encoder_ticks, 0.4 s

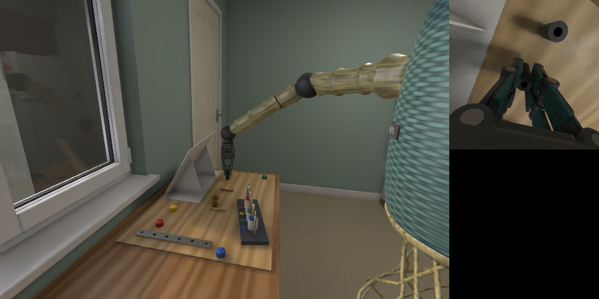R joints 89 51 52 63 -70 -55 -107, 818 -597 63, 0 1 -100, -92 -40 0, 16. Torso joints 826. Base. Camera 332 539 563, 39 -88 -28, -91 -41 1
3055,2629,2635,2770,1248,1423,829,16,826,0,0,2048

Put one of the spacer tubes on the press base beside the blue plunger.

3065,2633,2632,2779,1246,1419,834,0,826,0,0,2048
